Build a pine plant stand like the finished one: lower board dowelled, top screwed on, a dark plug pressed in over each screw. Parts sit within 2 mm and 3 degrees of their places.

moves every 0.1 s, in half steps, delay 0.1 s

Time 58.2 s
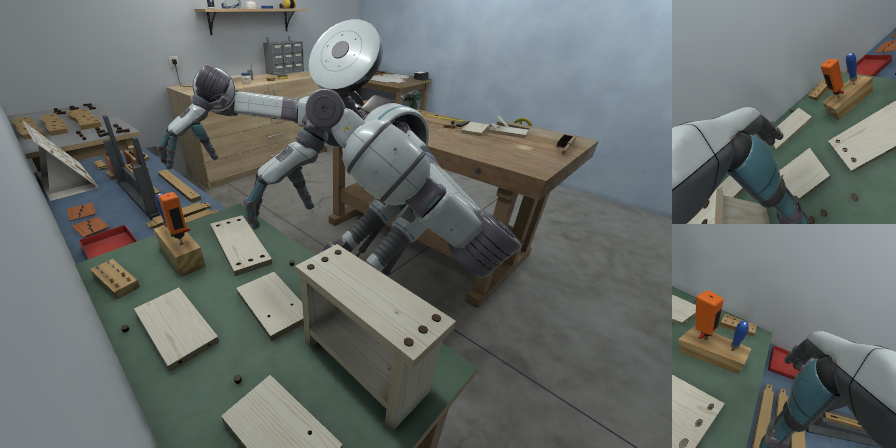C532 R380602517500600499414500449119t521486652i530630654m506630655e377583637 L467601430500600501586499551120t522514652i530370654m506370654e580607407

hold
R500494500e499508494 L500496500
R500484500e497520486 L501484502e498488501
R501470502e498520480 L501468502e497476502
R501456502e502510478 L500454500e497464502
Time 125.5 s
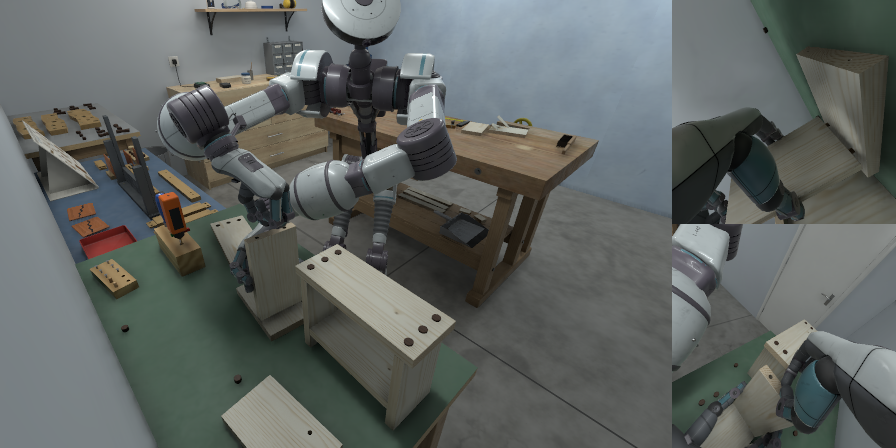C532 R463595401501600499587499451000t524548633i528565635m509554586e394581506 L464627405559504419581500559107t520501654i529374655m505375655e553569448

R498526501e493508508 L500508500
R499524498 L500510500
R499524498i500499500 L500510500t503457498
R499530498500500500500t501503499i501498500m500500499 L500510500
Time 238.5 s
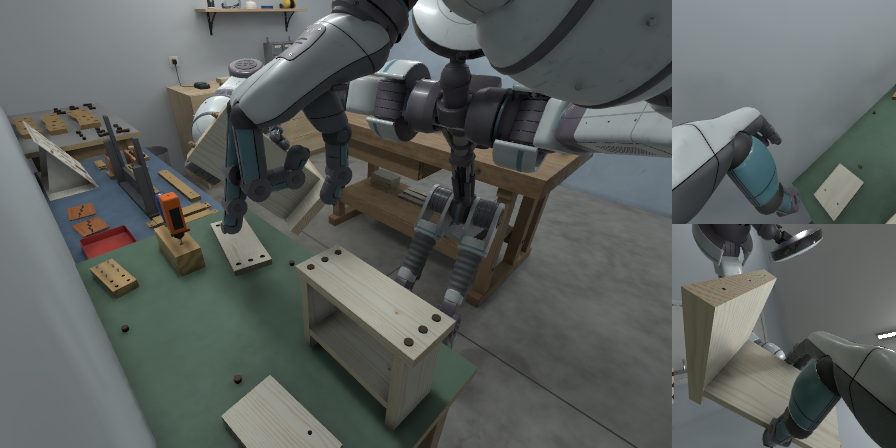C532 R463561403536502407560423522105t521496653i530621654m506622654e425549553 L489541329501600500586499551053t522484648i522378655m508446593e619524349

R520498445515494462500e490504441 Lt500499497
R519506444516492463500t503549497m500484500e491504436 Lt501497494
R517514444518492462500e492512438 L502500499t502494490
R515516445518492462500e494516441 Lt502493489
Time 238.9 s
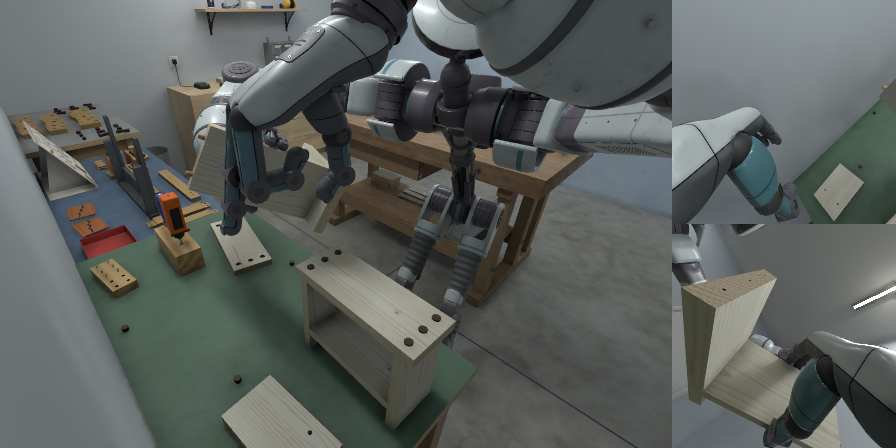C532 R466561392542502409536408515105t520496653i530621654m506622654e423551540 L488540329500600500586500551048t523479640i522378655m508446593e620523350

R513528446518494462500e495524443 Lt501492493
R511522446516494463500t505549497e498520439 Lt500493497
R512534447518494462500e499524441
R510530448519494464500 Lt500496500
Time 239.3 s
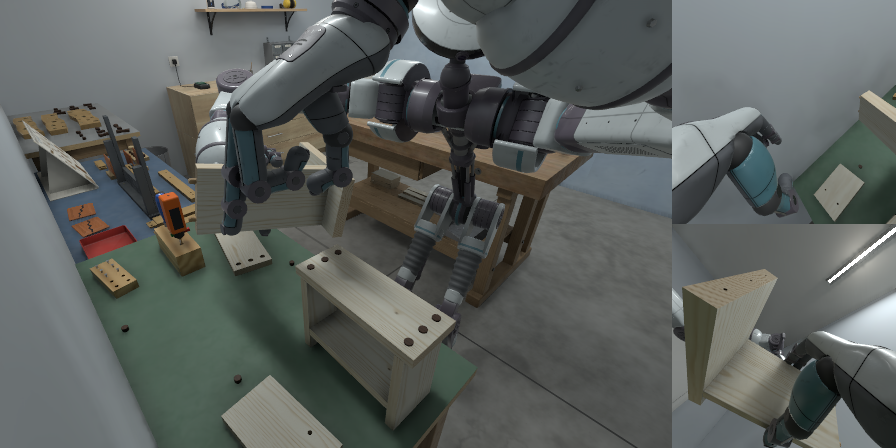C532 R469567381547501412510401504105t520496653i530621654m506622654e423555528 L489541329501600500586499551039t524471633i522378655m508446593e619524349

R510530448521494465500 Lt500496500
R509532451521494465500 Lt500495500
R510532453521494465500 Lt500495500
R509536451524494466500e506514453 Lt500496500
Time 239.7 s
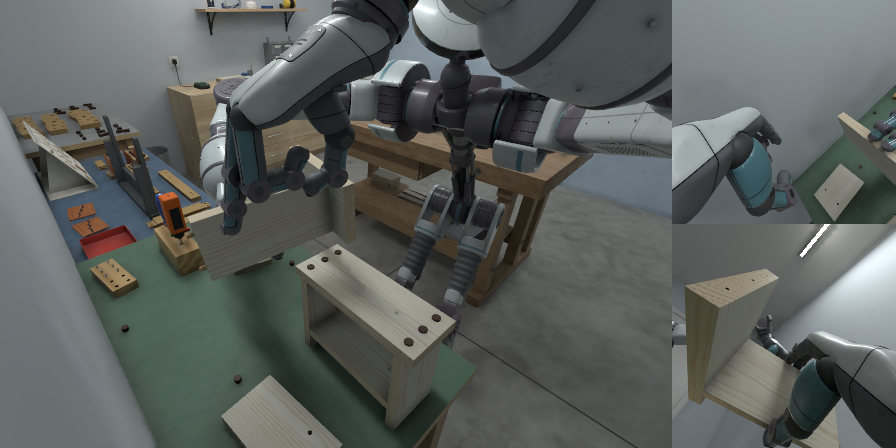C532 R471573370552501415486401490105t520496653i530621654m506622654e423560518 L489541329501600500586499551034t524465633i522378655m508446593e620524349

R509536451524492466500t506549497 Lt500497500
R509534451524492466500 Lt500498500
R507538452525494467500 Lt500498500
R507538455525494467500 Lt500498500
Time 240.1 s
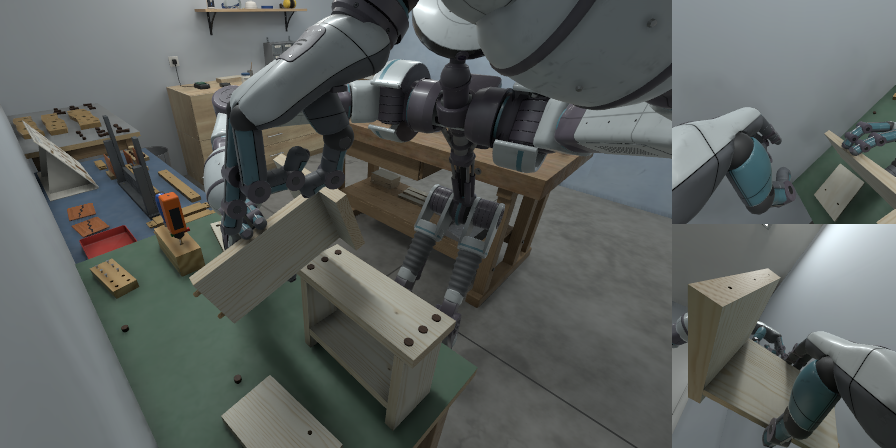C532 R472581360558502418464411473105t521496653i530621654m506622654e425564508 L489541329501600500586499551031t524462633i522378655m508446593e620524349

R507538455525494467500e509516463 Lt500498500
R507538455525494467500e510510460 Lt500497500
R508538454525494467500e511510462 Lt500495500
R508540454528494468500e510510465 Lt500495500
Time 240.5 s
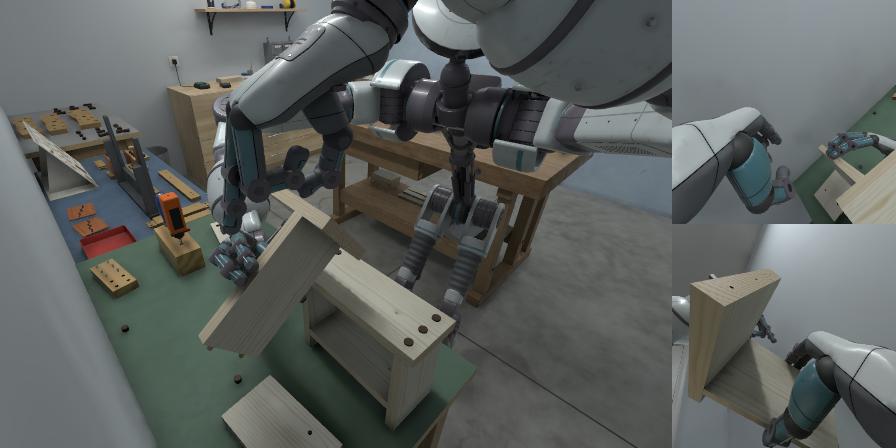C532 R474589351562501422447427457105t521496653i530621654m506622654e427567500 L489541329501600500586499551027t524459634i522378655m508446593e620524349

R507538455529494470500e509506467 Lt500494500
R508540457529492470500e509504467 Lt500494500
R506538458527492471500e511502466 Lt500494500
R508540457530494472500 Lt501497499i500503501
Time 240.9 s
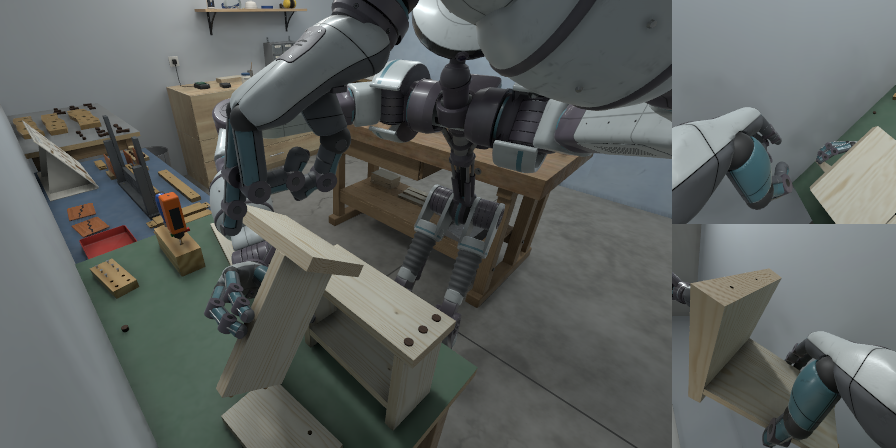C532 R476598340568501427436452440105t521496653i529621654m506622654e429569493 L489541329501600500586499551019t524451634i522378655m508446593e620524349

R508542457531494473500 Lt501491495i500517503m500500497
R509542458530494472500 Lt500498500i500500499m501500500
R507540459528494473500e514500467 Li499496498m500500501
R509538463527494475500e514496467 Li499490497
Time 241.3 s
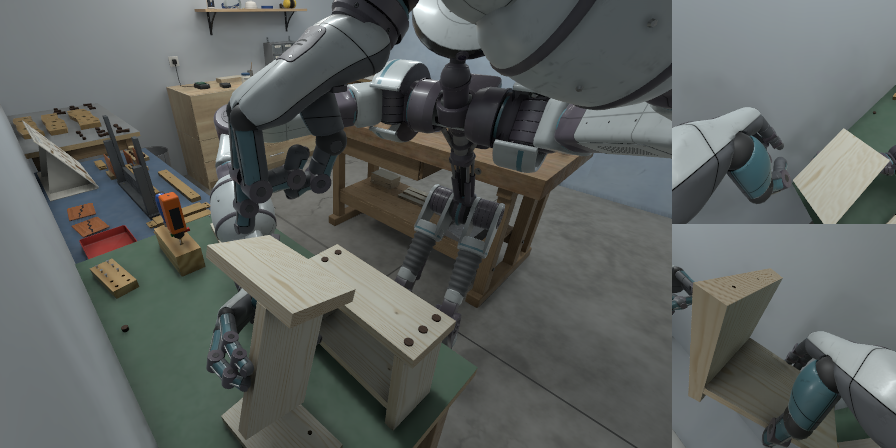C532 R477607331572501430432479430105t522496653i529621654m505622654e432570486 L489541329501600500586499551012t524448633i521387657m509446593e620524349

R507534468525494479500e511498471 Lt500502501i500494498
R509534474521494481500e510504476 Lt500504500i500494498
R505530481517496486500e508504482 Lt500501500i500494498
R505526488511498491500e507504484 Lt500498498i500499500m500500499
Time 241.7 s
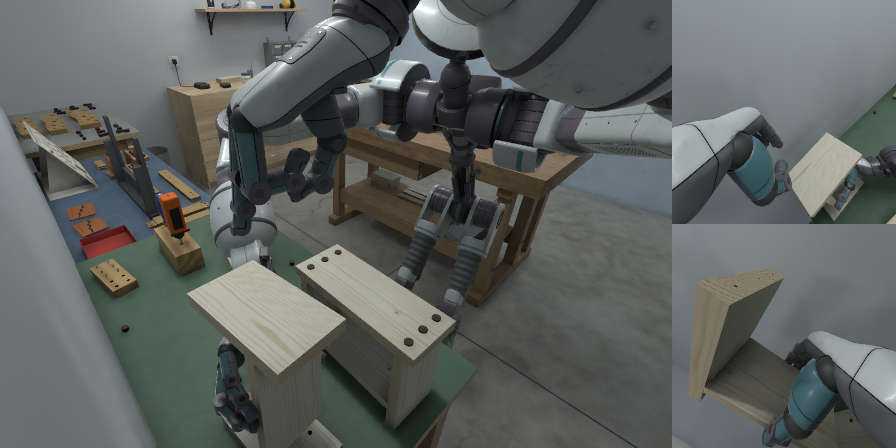C532 R479613327575500434434496425105t522496653i529622654m505622654e434571481 L489541329500600500586499551015t524450633i522386657m508445593e620524349

R502528496506500494500e506510490 Lt502488493i501517502m500500496
R502530499 Lt503481487i502535499
R500528500 Lt499502503i499488497m500500502
R500526500 Li499476496
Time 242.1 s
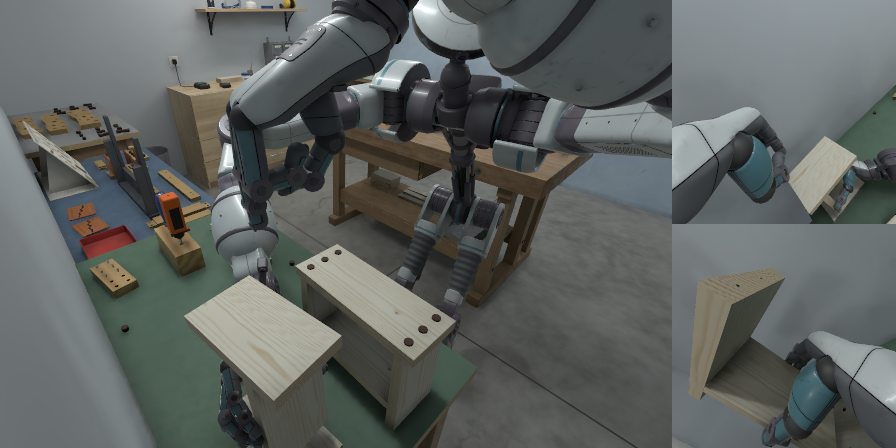C532 R479620326575500434434500425105t522496653i529622654m505622654e435574479 L489541329500600500586499551000t526437626i522406658m508446590e620524349

R500514500501500502500 Li499477496
Li500496498
Lt500502500i500503499
Li500506500
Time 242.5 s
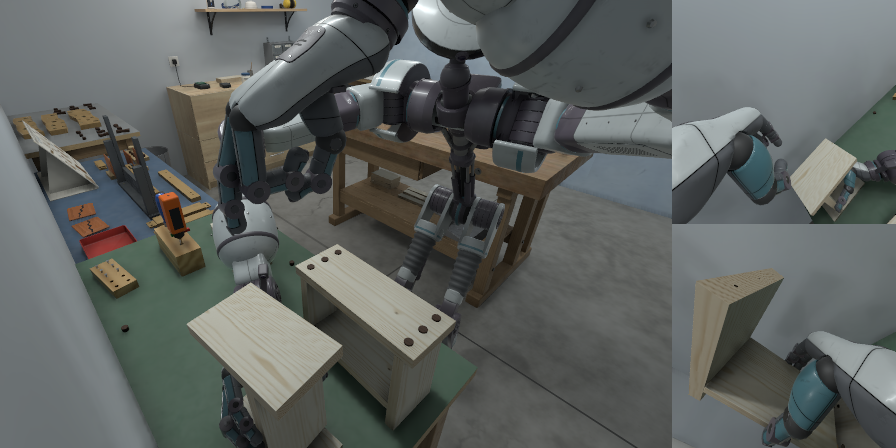C532 R479622326575500434434500425105t522496653i529622654m505622654e436575479 L489541329500600500586499551013t524448634i521385654m508445593e620524349

Lt500502499i500506500
Lt500511500i500506500
Lt500513500i500506500
Lt500511501i500506499
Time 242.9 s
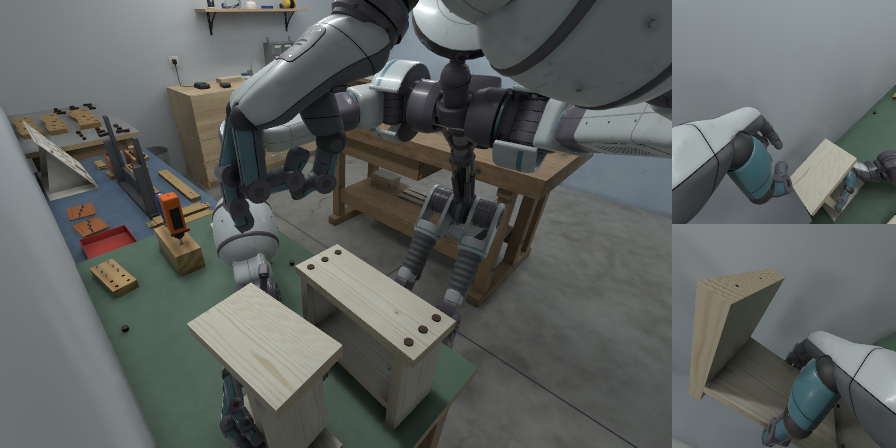C532 R479622326575501434434500425105t522496653i529622654m505622654e436575479 L489541329500600500586499551018t524457633i522393654m508445593e620524349

Lt500506500i500506495
Lt500508500i500506492
L501498502i501504492
R500496500 Li501504492
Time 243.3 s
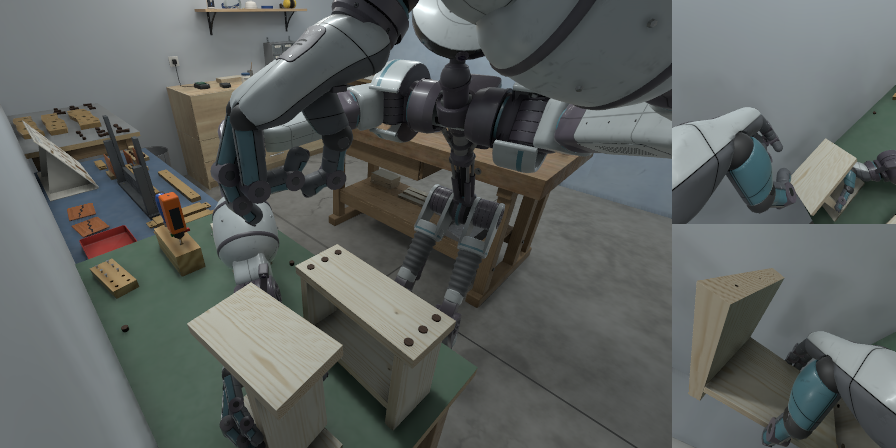C532 R479622326575501434434500425105t522496653i529622654m505622654e436575479 L489541329500600500586499551024t524468633i522402645m508445593e620524349

Lt500512504i502504492
Li502504492
R501498502 Li501504494
Li501504497
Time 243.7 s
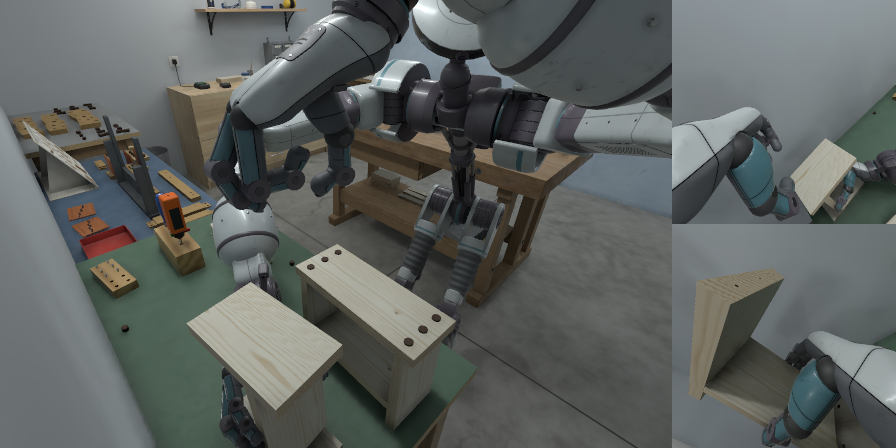C532 R479621326575501434434500425105t522496653i529622654m505622654e436575479 L489541329500600500586499551032t524478637i524408636m508445593e620524349

Li500504499
Li501505500
Lt499500500i500505500
Rt503549497 Li501505500
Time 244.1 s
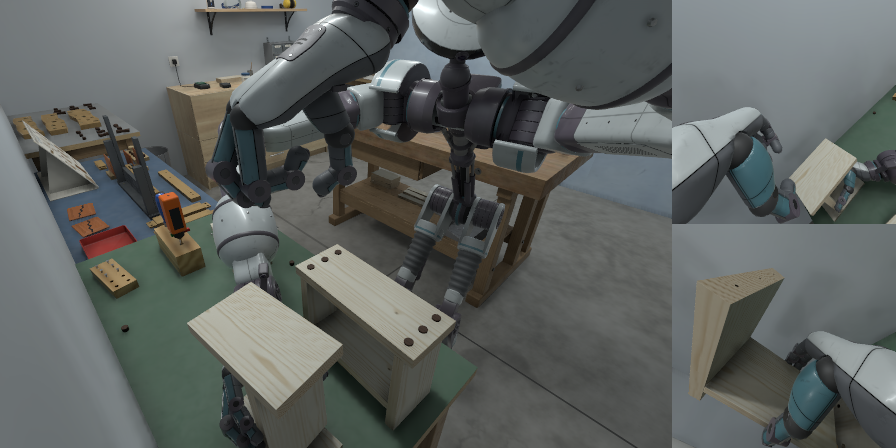C532 R479621326575501434434500425105t522496653i529622654m505622654e436575479 L489541329500600500586499551030t524479637i525413635m508445593e620524349

Li501505500
Li501505500
Li500505500
Li500505500
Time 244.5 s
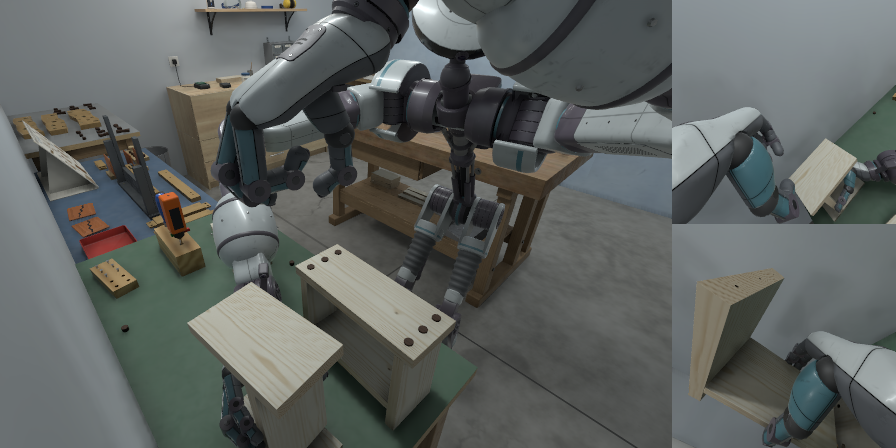C532 R479621326575501434434500425105t522496653i529622654m505622654e436575479 L489541329500600500586499551026t523479637i526420635m508445593e620524349

Li500505500
Li501505500
Li501505500
Li500505500
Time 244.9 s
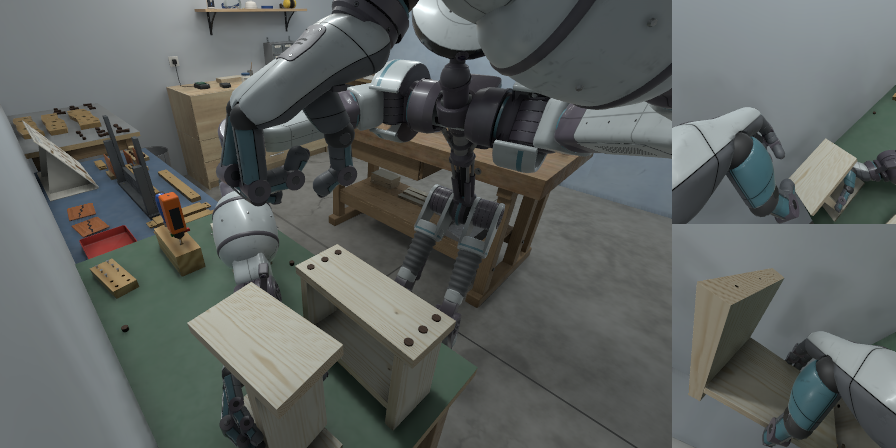C532 R479621326575501434434500425105t522496653i529622654m505622654e436575479 L489541329500600500586499551023t523479637i527426635m508445593e620524349

Li500505500
Li500505500
Li500505500
Lt501496498i501503499m500500499
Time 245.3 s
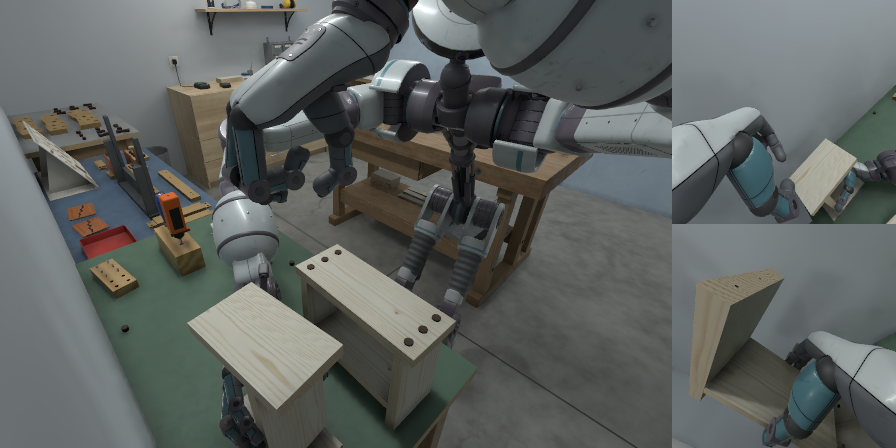C532 R479621326575501434434500425105t522496653i529622654m505622654e436575479 L489541329500600500586499551020t523479637i527432636m508445593e620524349

Lt501485494i502510494m500500497
Lt500498496i500502500m500501500
Lt500499498m500500501
Lt500499500
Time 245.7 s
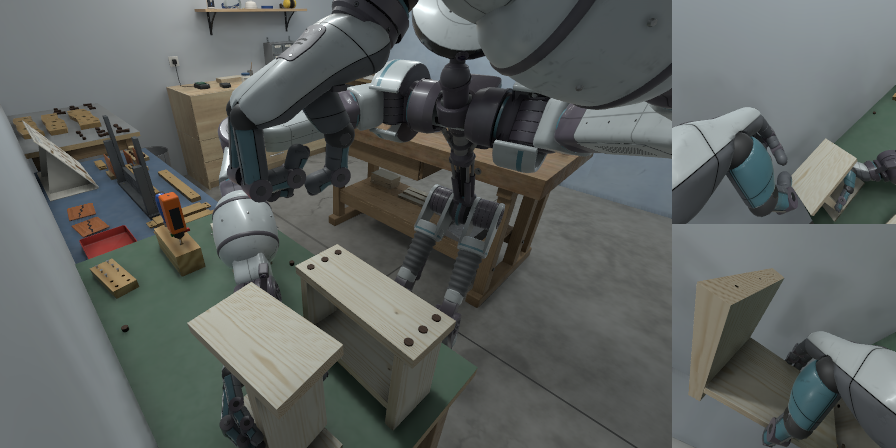C532 R479621326575501434434500425105t522496653i529622654m505622654e436575479 L489541329500600500586499551011t524472633i528436635m508446592e620524349

hold
Lt500495500
Lt500495500
Lt500495500
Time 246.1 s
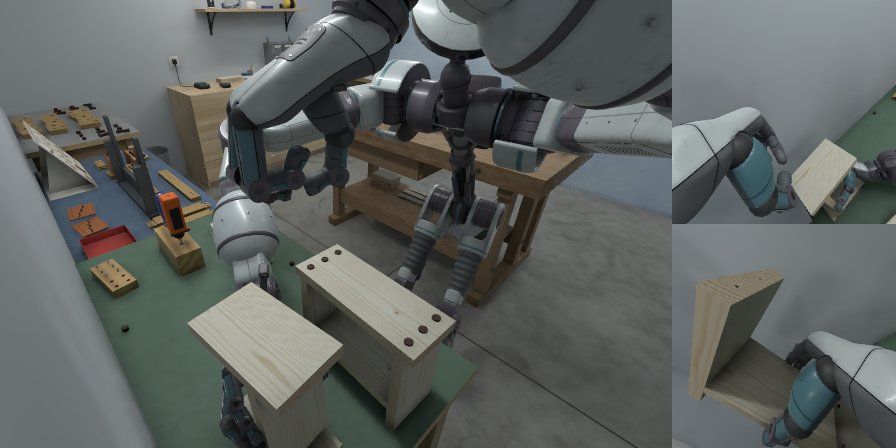C532 R479621326575501434434500425105t522496653i529622654m505622654e436575479 L489541329500600500586499551006t524466633i528435635m508446593e620524349

Lt500495500
Lt500495500
Lt500494500
L503504501t500493500
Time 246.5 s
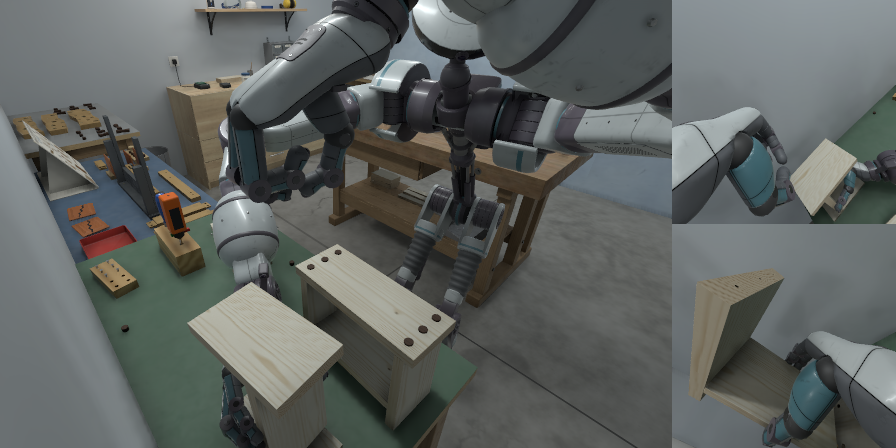C532 R479621326575501434434500425105t522496653i529622654m505622654e436575479 L489541329500600500586499551000t524460633i528435635m508446593e620524349

R501498502501502502500 L503516501t500494500
R499498503502502503500 L503534501t500494500
R498498504502502503500 L500556500t500495500
R496498505500502504500 L500572500t500495500
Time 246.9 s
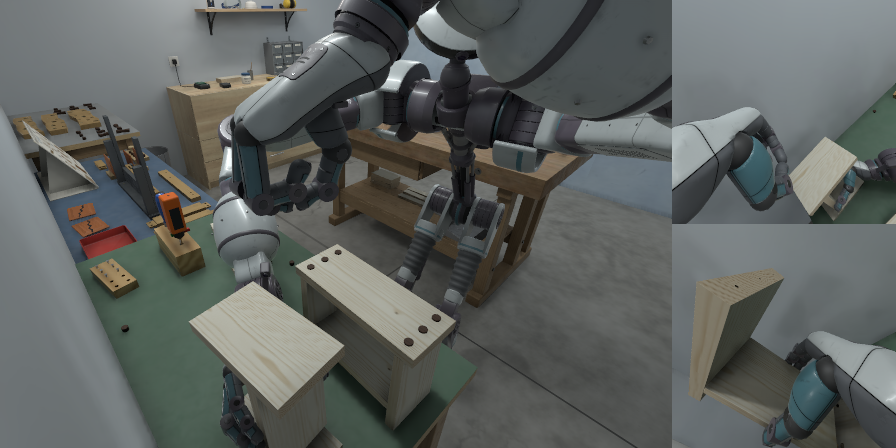C532 R479622326574502433433500426105t522496653i529622654m505622654e435575480 L489547329500600500586500551000t524453634i528435636m508446593e621527348

R496500505500502504500 L500582500t501497498i501504498e516532491
R498498504502500503500 L502584499t500499499i500503499m500501496
R499496503 L503586498t500499499
L503588501t500498499m500500496
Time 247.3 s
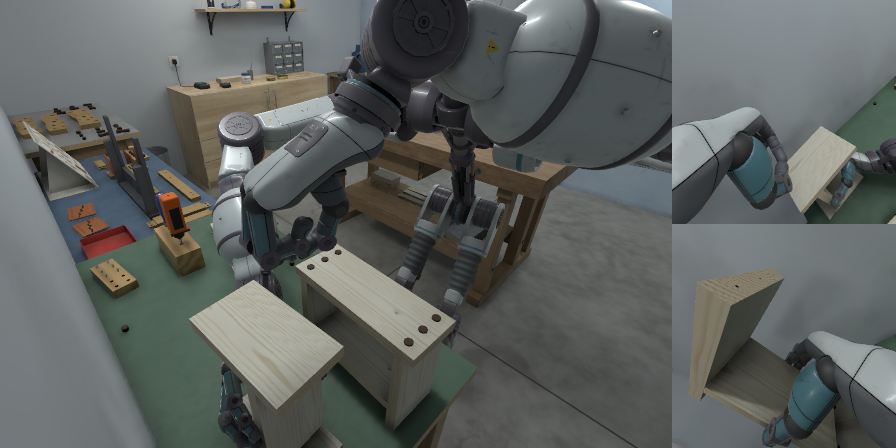C532 R478622327574504433432499426105t522496653i529622654m505622654e435574480 L489567329501600500586499551000t524452633i528436636m509446589e624535346

L500586500m500500496e515534494
L502582499
L502574499m500500498
L501564502
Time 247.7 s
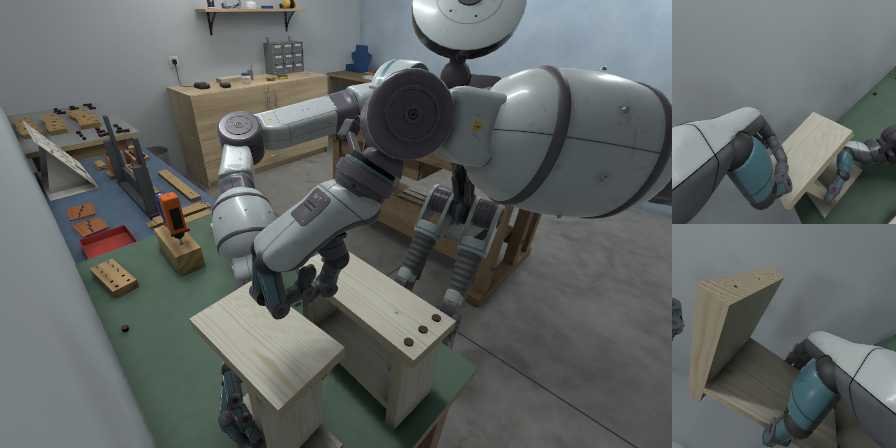C532 R478622327574504433433499426105t522496653i529622654m505622654e435574480 L489582329501600500586499551000t524452633i528436636m509446586e626542345

R500498500 L500548500t500498499i500501499
L500532500
L500518500t500499499
L501508502
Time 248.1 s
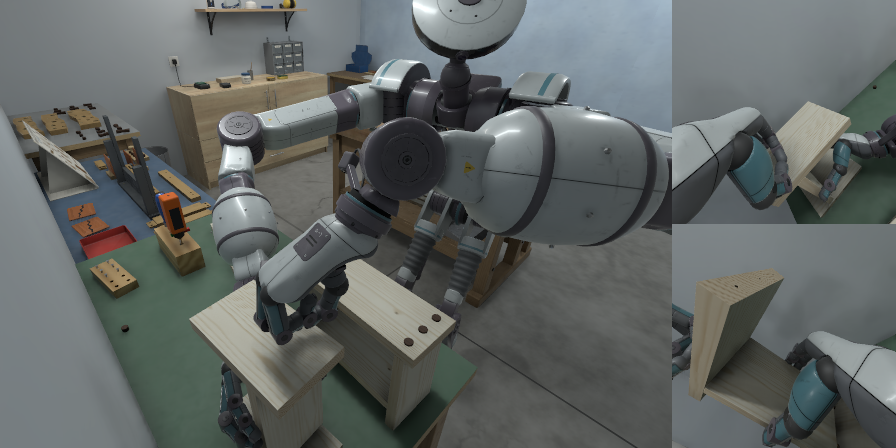C532 R478622327574504433433499426105t522496653i529622654m505622654e435574480 L489589329501600500586499551000t524452633i528435635m509446586e627546345

hold
L501500502
hold
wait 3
R500500500
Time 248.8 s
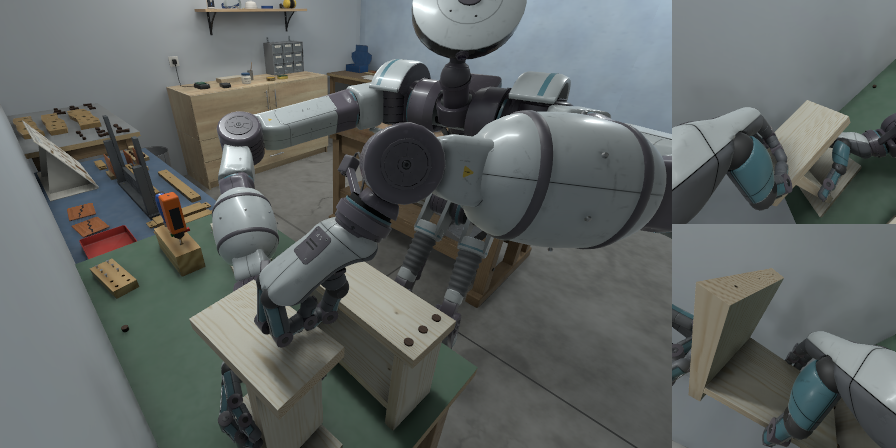C532 R478622327574504433433499426105t522496653i529622654m505622654e435574480 L489590329501600500586499551000t524452633i528435635m509446586e627546345

R500502500500502500500 Lt500498499i500502499
R500504500
R501506502
R501506502
